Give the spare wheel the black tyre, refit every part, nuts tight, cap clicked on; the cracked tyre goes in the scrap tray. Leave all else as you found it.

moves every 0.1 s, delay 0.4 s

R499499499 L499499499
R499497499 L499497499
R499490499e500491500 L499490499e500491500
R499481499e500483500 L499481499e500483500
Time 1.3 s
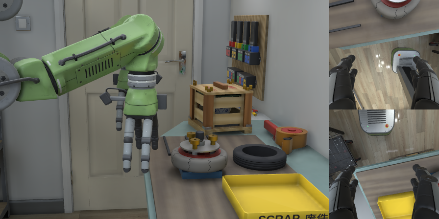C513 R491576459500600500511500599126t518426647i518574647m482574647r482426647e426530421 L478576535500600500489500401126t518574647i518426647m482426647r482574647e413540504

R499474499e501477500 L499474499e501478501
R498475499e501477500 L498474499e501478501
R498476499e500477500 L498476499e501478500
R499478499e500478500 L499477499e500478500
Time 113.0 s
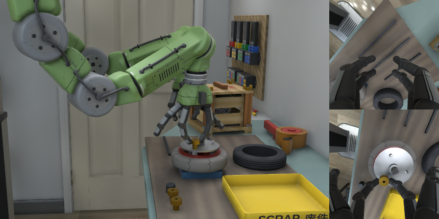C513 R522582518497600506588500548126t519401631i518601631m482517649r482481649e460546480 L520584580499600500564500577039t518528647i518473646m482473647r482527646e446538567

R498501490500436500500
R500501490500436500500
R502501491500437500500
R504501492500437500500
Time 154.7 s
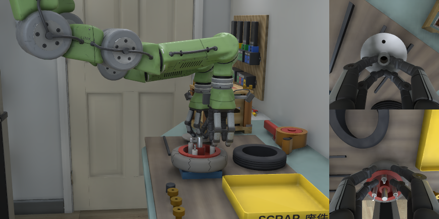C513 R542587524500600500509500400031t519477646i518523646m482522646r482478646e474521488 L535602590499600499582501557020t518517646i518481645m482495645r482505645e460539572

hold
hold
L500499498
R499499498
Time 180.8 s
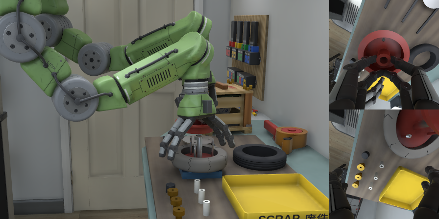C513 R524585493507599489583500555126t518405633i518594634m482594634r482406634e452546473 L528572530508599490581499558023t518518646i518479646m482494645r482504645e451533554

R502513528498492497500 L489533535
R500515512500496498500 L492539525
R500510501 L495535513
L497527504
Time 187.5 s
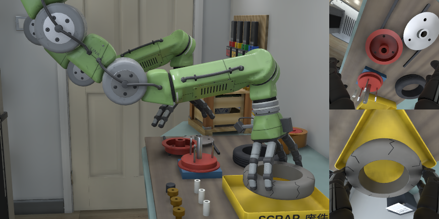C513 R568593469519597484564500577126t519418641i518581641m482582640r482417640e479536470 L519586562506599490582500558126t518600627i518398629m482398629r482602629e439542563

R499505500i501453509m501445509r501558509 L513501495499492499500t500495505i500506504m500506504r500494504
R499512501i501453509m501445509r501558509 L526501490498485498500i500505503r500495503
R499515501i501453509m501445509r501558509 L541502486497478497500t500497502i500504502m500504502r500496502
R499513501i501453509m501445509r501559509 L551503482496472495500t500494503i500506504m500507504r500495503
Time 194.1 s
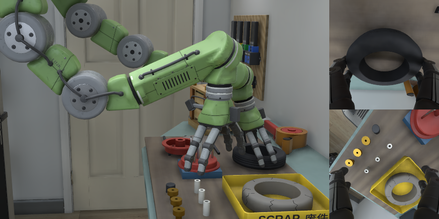C513 R533584473500600501564500577126t519416641i518586639m482586639r482414639e459544466 L575602543531595503490500600126t519582641i518419641m482418642r482583641e480527553

Rt500505500i500489501m500489501r500511501 L454469480i501554509m501559508r501443509
Rt500504500i500487500m500488500r500512500 L448480478i501554508m501559508r501443508
Rt500505500i500488500m500489500r500511500 L447483477i501554508m501559508r501443508
Rt500509500i500489500m500489500r500511500 L446485477i501554509m501559508r501443509
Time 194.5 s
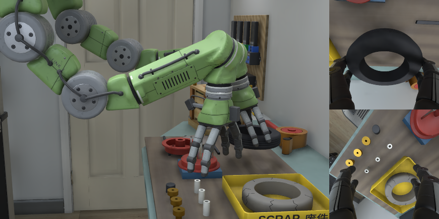C513 R533584473500600501564500577126t519428647i518572646m482572646r482428646e459544466 L567585540532595503490500600126t519582641i518419641m482418642r482583641e472530553

Rt500509500i500488500m500489500r500511500 L447486477i501554509m501559508r501443509
Rt500509500i500488500m500489500r500511500 L451494479i501554509m501559508r501443509
Rt500508500i500488500m500489500r500511500 L458504483i501554509m501559508r501444508
Rt500509500i500488500m500488500r500511500 L474516489t499462509i501554509m501559508r501444508
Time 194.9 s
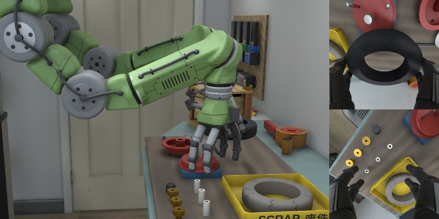C513 R533584473500600501564500577105t519435647i518557647m482557647r482443647e459544466 L546577531532595503490500600126t519582641i518419641m482418642r482583641e456536551

Rt500509500i500488500m500488500r500512500 L490524496i501554509m501559508r501444509
Rt500510500i500488500m500488500r500512500 L498527500i501554509m502559508r501444509
Rt500510500i500488500m500488500r500512500 L500524500i502554509m502559508r502444508
Rt500509500i500495500m500494500r500506500 L499521500i502554509m502558508r502444508
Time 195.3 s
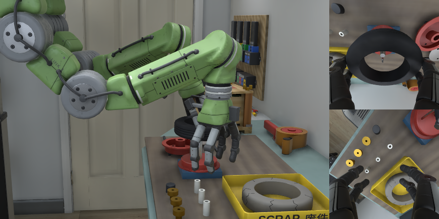C513 R533584473500600501564500577079t519447647i518542647m482544647r482457647e459544466 L528577523532595503490500600126t519582641i518419641m482418642r482583641e442539552

Rt500511500i500495500m500494500r500506500 L498516500i502554509m502558508r502444508
Rt500512500i500497500m500496500r500504500 L497508501i502554509m502558508r502444508
Rt500505500i500498500m500498500r500502500 Li502554509m502558508r502444508
Rt500509497i500486496m500485496r500515496 Li502554509m502558508r502444508
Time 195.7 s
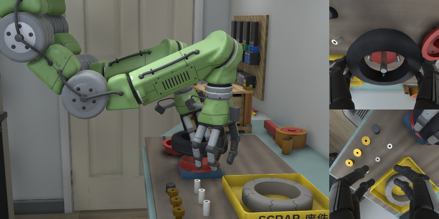C513 R533584473500600501564500577052t519460647i518528647m482530647r482470647e459544466 L527588523531595503490500600126t519582641i518419641m482418642r482583641e439542553

Rt500504500i500499500m500499500r500501500 L499498500t498462509i502554509m502558508r502444508
Rt500509498i500491497m500490497r500510497 Li502554509m502558508r502444508
Rt500501501i500506502m500506502r500494502 Li502554509m502558508r502444508
Rm500505501r500495501 Li502554509m502558508r502444508
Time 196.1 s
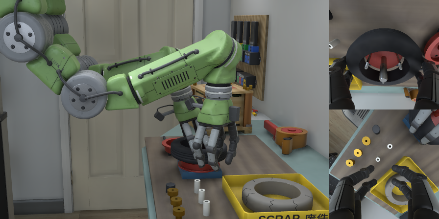C513 R533584473500600501564500577038t519471647i518525647m482525647r482475647e459544466 L527592523531595503490500600126t519582641i518419641m482418642r482583641e438543553

Rt500497501 Li502554509m502558508r502444508
Li502554509m502558508r502444508
Ri500501500 Li502554509m502558508r502444508
Li502554509m502558508r502444508
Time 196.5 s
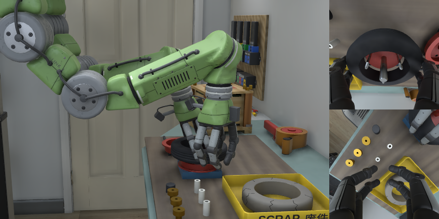C513 R533584473500600501564500577027t519478646i518520646m482520646r482480646e459544466 L527592523531595503490500600126t518582641i518419641m482418642r482583641e438543553

L499499500i502554509m502558508r502444508
L500500499i502554509m502558508r502444508
L500502499i502554509m502558508r502444508
L499505500i502554509m502558508r502444508
L498508501i502554509m502558508r502444508
L499509501i502554509m502558508r502444508
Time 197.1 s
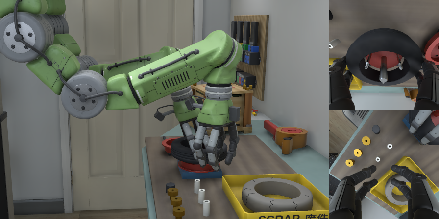C513 R533584473500600501564500577033t519475647i518524647m482524646r482476647e459544466 L527592523531595503490500600126t518582641i518419641m482418642r482583641e438543553

L499507500i502554509m502558508r502444508
L499505500i502554509m502558508r502444508
L498503500i502554509m502558508r502444509
Li502554509m502558508r502444509
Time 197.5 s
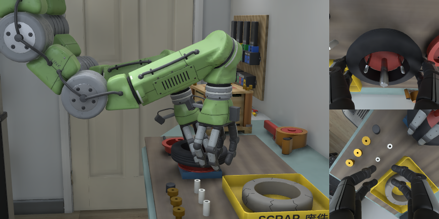C513 R533584473500600501564500577033t519475647i518524647m482524646r482476647e459544466 L527595523531595503490500600126t518582641i518419641m482418642r482583641e438544553

Li502554509m502558508r502444509
Li502554509m502558508r502444508
Lt498461509i502554509m502558508r502444508
Li502554509m502558508r502444509
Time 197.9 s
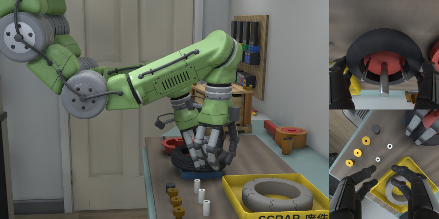C513 R533584473500600501564500577033t519475647i518524647m482524646r482476647e459544466 L527598523531595503490500600126t518582641i518419641m482418642r482583641e438544553

Li502554509m502558508r502445509
Li502554509m502558508r502445508
Li502554509m502558508r502445508
L500500500t499479507i501530509m501532509r501470509
Lt500498501i500503502m500503502r500497502
Lt500501500i500499500m500499500r500501500
Lt500501499i500499499m500499499r500501499
Lt500501499i500500499m500499499r500501499
L499498501t500501498i500499498m500498498r500501498
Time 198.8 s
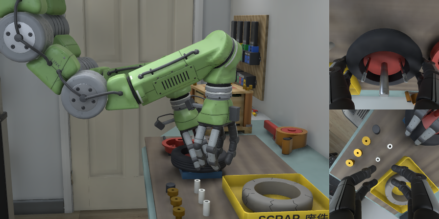C513 R533584473500600501564500577033t519475647i518524647m482524646r482476647e459544466 L527598523532595503490500600126t518582641i518418641m482417641r482583641e437544553

L498495501t500509493i500491495m500493494r500508494
L498490501t500511492i500485491m500491493r500510493
L498485500t500507495i500490494m500493495r500506496
L499481500t500502499i500498498
L500477503500500501500i500502502
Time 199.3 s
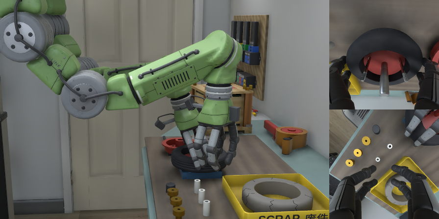C513 R533584473500600501564500577033t519475647i518524647m482524646r482476647e459544466 L527598523532595503490500600126t519586638i518414638m482414639r482586638e438544553

L500473511500500503500i500501501
L500470520499500506500
L500471531499500509500
L501476533499500510500
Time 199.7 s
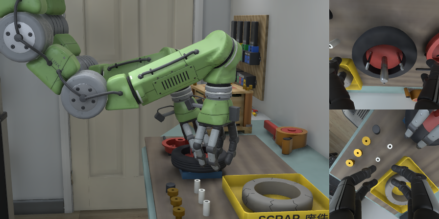C513 R533584473500600501564500577033t519475647i518524647m482524646r482476647e459544466 L527591523532595503490500600126t519595632i518405633m482406634r482594634e438543553

L501486526500500509500
L500493516500500506500
R499499500 L499498507
hold
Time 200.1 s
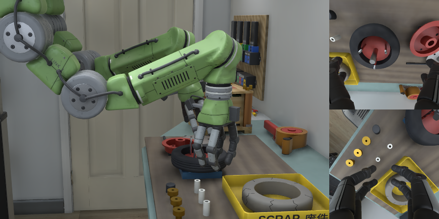C513 R533584473500600501564500577033t519475647i518524647m482524646r482476647e459544466 L527580532523597502490500600126t519594633i518405634m482406634r482594634e441539554

hold
hold
L496505510500511500500t500494504i500504502m500506504r500494504e497507504
Re500496500 L493512520500523501500t500489508i500510506m500511508r500489508e493512508
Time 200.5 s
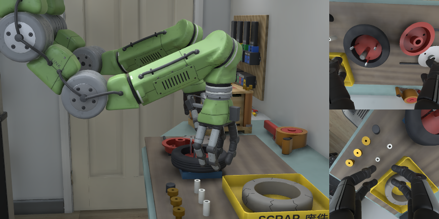C513 R533584473500600501564500577033t519475647i518524647m482524646r482476647e459544466 L528577538516599501491500600126t519594633i518405634m482406634r482594634e445536555

L489519531500536502500t500488509i500511507m500512508r500488508e488514512
Re500496500 L486521538501544501500t500490507i500511507m500512508r500488508e488513513
L483524541501548501500t500490506i500511507m500512506r500488506
L484522539501547501500t500491504i500511506m500512504r500489504
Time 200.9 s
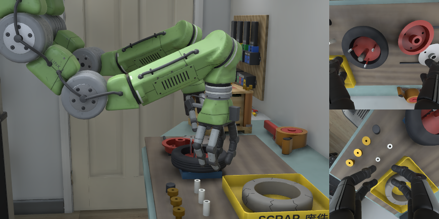C513 R533584473500600501564500577033t519475647i518524647m482524646r482476647e459544466 L527579540516599500501500600126t519591635i518408635m482409635r482591636e445537556

L487520530501536501500t500492503i500510504m500511503r500489503
L491516519501523501500t500494501i500510502m500510501r500489501
L496509509501511500500t500496501i500511501m500512501r500487501
L498503502501504500500t500495500i500513500m500512500r500488500
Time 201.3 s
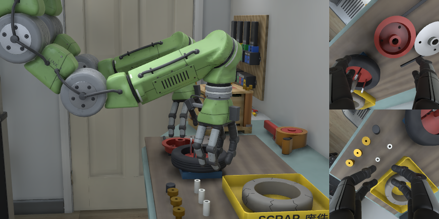C513 R533584473500600501564500577033t519475647i518524647m482524646r482476647e459542466 L521588555511599492559500581126t519577645i518421644m482424645r482576645e440543561

Lt500492500i500512500m500512500r500489500
Lt500490500i500511500m500511500r500489500
L499499500t500491500i500512500m500512500r500489500
Lt500491500i500512500m500512500r500489500
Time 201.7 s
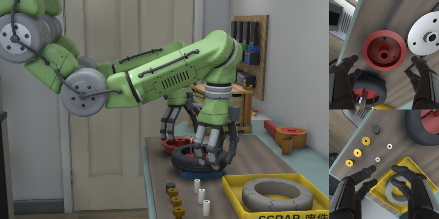C513 R533584473500600501564500577033t519475647i518524647m482524646r482476647e459542466 L519594562507599490580500560118t519569647i518435647m482438647r482561647e438545563

Lt500491500i500512500m500512500r500489500
Lt500491500i500512500m500512500r500488500
Lt500491500i500511500m500505500r500495500
Lt500490500i500505500m500505500r500495500
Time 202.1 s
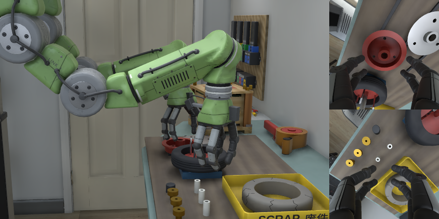C513 R533584473500600501564500577033t519475647i518524647m482524646r482476647e459542466 L518594562507599490580500560091t519557647i518450647m482453647r482547647e438545563

Lt500490500i500504500r500496500
Lt500490500
L499500500t500497499i500507499m500506499r500494499
L499502500t500491498i500519496m500519496r500482496
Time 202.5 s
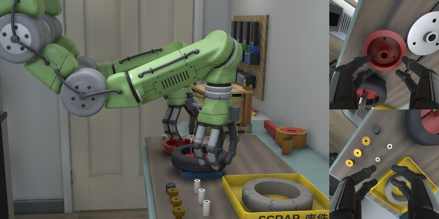C513 R533584473500600501564500577033t519475647i518524647m482524646r482476647e459542466 L518594562507599490580500560065t519545647i518464647m482464647r482537647e438545563

L499504500t500495500i500504500m500504500r500496500
L499504500i500503501m500503501r500497501
L499504500t500496501i500502502m500502502r500498502
L499504499t500495500i500504501m500504501
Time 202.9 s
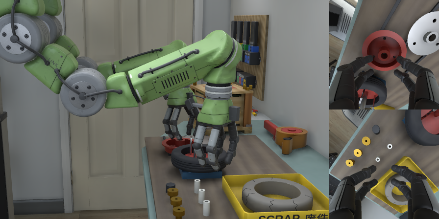C513 R533584473500600501564500577033t519475647i518524647m482524646r482476647e459542466 L518594562507599490580500560050t519536647i518469646m482469646r482531646e438545563

L499504499t500495500i500505500m500505500r500495500
L499503500t500495500i500505500m500506500r500494500
L499503500t500495500i500505500m500506500r500494500
L499503500t500495500i500501500m500505500r500494500
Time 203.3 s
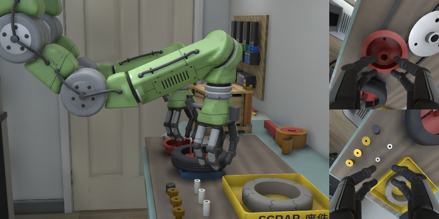C513 R533584473500600501564500577033t519475647i518524647m482524646r482476647e459542466 L518596562507599490580500560036t519529647i518477647m482477647r482523647e438546563

L499503500t500497500i500500499m500506500r500494500
L500503500t500500499m500506500r500494500
L500503500m500506500r500494500
L499502500500499499500m500506500r500494500
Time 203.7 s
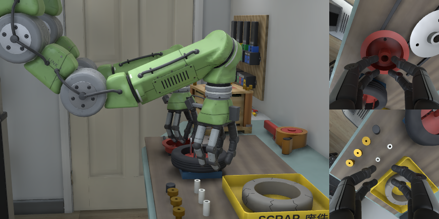C513 R533584473500600501564500577033t519475647i518524647m482524646r482476647e459542466 L518597562507599490580500560027t519523647i518480647m482483647r482517647e438546563

Li500501500m500506499r500494499
L499500500t500498500i500504499m500504498r500496498
Lt500489497i500516495m500514493r500485493
L499500500t500481493i500527488m500525485r500475485
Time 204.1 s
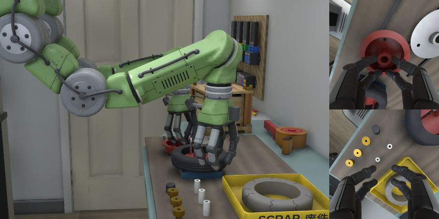C513 R533584473500600501564500577033t519475647i518524647m482524646r482476647e459542466 L519599562507599490580500560028t519523646i518478646m482490647r482510647e438546563

Lt500478491i500531485m500529482r500471482
Lm500528482
Lt500478491i500531485m500529482r500471482
hold
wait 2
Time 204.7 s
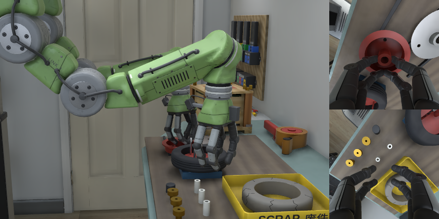C513 R533584473500600501564500577033t519475647i518524647m482524646r482476647e459542466 L518599562508599490579500561024t518520646i518481646m482495645r482505645e437547563

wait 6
R494507493500508500500 L499494500
R489515485500516500500 L499486500
R484524477500523500500 L500475499
R482527473500526500500 L500467496
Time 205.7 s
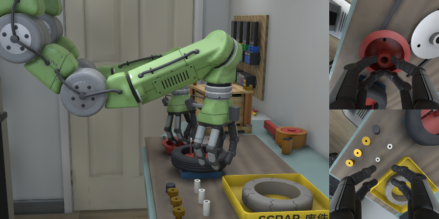C513 R533584473500600501564500577033t519475647i518524647m482524646r482476647e459542466 L518599562508599490579500561023t518520646i518481646m482495645r482505645e437547563

R484525477500523500500 L502458488
R490519485500515500500 L505454478500501501500
R495511494499507500500 L509462464500502501500
R498504498 L513474453
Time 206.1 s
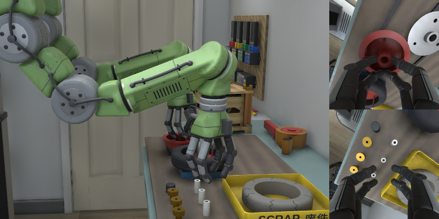C513 R528591466500600501581500559033t519475647i518524647m482524646r482476647e454546465 L519592562508599490579500561023t519520646i518481646m482495645r482505645e437545563

L515485447500502500500
L515491446500502500500
L513494446500502500500
Re501499500 L512495449499502500500e521495481
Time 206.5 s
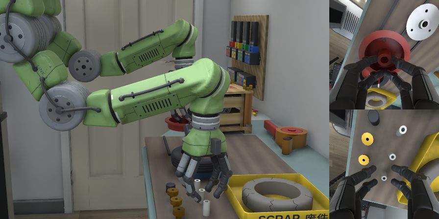C513 R525598461500600500591500543033t519475647i518524647m482524646r482476647e449549463 L521576551508599491580500560023t519520646i518481646m482495645r482505645e442539562

L509498461
L506501475499501499500
L502502489
hold
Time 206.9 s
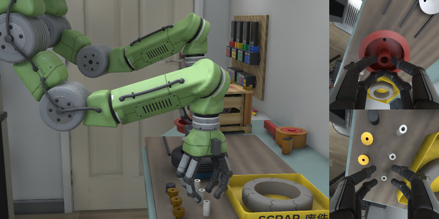C513 R525598461500600500590500543033t519475647i518524647m482524646r482476647e449550463 L527573528507599491582500558023t519520646i518481646m482495645r482505645e451534554

L499499501500500500500
hold
hold
hold
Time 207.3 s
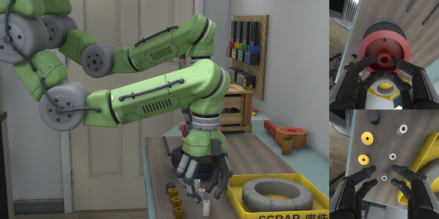C513 R525598460500600500590500543033t519475647i518524647m482524646r482476647e449549463 L530574519507599490582500557023t519520646i518481646m482495645r482505645e455534549

hold
hold
hold
hold
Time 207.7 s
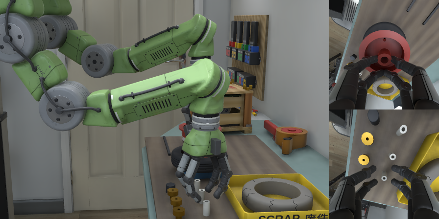C513 R525598461500600500590500543033t519475647i518524647m482524646r482476647e449549463 L530574519507599490582500557023t519520646i518481646m482495645r482505645e456534549

R499503501t500502500i500497500m500498500r500502500 L499499501
R498506502t500505500i500494500m500495500r500505500 L499501501500501500500t500481492i500527488m500525485r500475485
R498507502t500505500 L499505501t500484493i500524490m500522487r500478487
R498506501t500505500i500494500m500495500r500505500 L499508501t500485494i500522491m500520489r500480489
R499505500t500505500i500494500m500495500r500505500 L498509501t500486495i500520492m500518490r500482490
R499503500t500505500i500494500m500495500r500505500 L498508501t500487495i500519493m500517491r500483491
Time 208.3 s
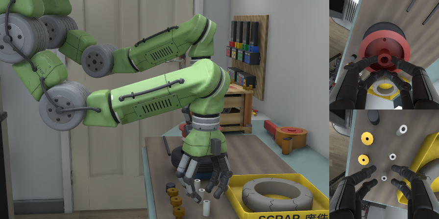C513 R525599461500600500590500543032t519476647i518524647m482524646r482476647e449549463 L530574519507599490582500557023t519520646i518481646m482495645r482505645e456534549

R499502500t500505500i500494500m500495500r500505500 L498507501t500488496i500518494m500517492
R498500501t500505500i500494500m500495500r500505500 L499505500m500516492r500484492
Rt500505500i500494500m500495500r500505500 Li500518494
Rt500505500i500494500m500500499r500500499 Lt500488496m500516492r500485492
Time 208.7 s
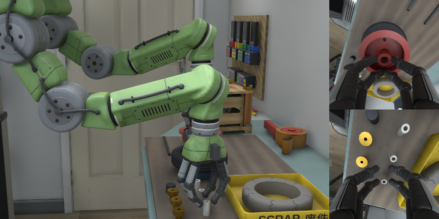C513 R525601461500600500590500543018t519482647i518517647m482518647r482482647e448550463 L530577519507599490583500556024t519520646i518480646m482495645r482505645e455535550

Rt500505500i500494499m500500499r500500499 Li500517494
Rt500505500
Rt500502499i500496498m500495499r500505499 Lm500515493
Rt500502498i500495497m500493498r500507498 Lt500489496
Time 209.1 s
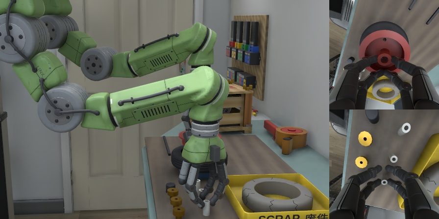C513 R524602461500600500590500543005t519489647i518510647m482514647r482486647e448550463 L530580519507599490583500556024t519521646i518480646m482494646r482505646e455536550

Rm500494498 L499500501
L499509501
L499517501
L498520501
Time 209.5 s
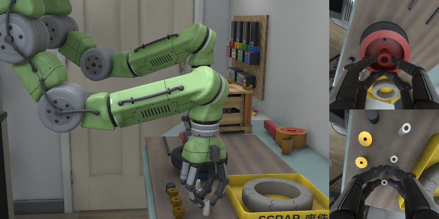C513 R524602461500600500590500543000t519493647i518506647m482514646r482486646e448550463 L530580519507599490583500556024t519521646i518480646m482494646r482505646e455536550

L499518500
L499514500
L498510501
L498505501
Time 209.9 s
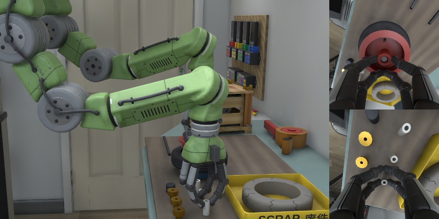C513 R524602461500600500590500543000t519492646i518505646m482513646r482487646e448550463 L530584519507599490583500556024t519521646i518480646m482494646r482505646e454537550

hold
hold
hold
L499500500t500494498i500508497m500508496r500492496
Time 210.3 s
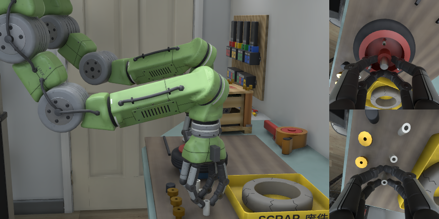C513 R524602461500600500590500543000t519492646i518505646m482513646r482487646e448550463 L530590519507599490583500556024t519521646i518480646m482494646r482505646e453539550

Lt500501500i500501500m500501500r500499500
R499494500 Li500499500m500499500r500501500
R499487500 Lt500501500i500499500m500498500r500501500
R499477500 L499499501t500502500i500498500m500498500r500502500
R500468502 L499497501t500503500i500497500m500498500r500502500
R500457507 L499490501t500508500i500492500m500487500r500513500
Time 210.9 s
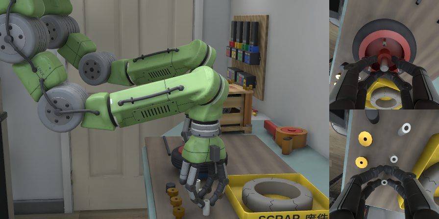C513 R524602461500600500590500543000t519492646i518505646m482513646r482487646e448550463 L530591519507599490583500556027t519522646i518479647m482493646r482506646e453540550

R498452514500499500500 L499483500t500510500i500490500m500479500r500521500
R497457528500498500500e506476506 L499476501t500506500i500494500r500519500e503497499
R496469541500497501500e503485505 L498474503t500501500i500498500e504493500
R496482550500497501500 L497476515500498500500t500498500
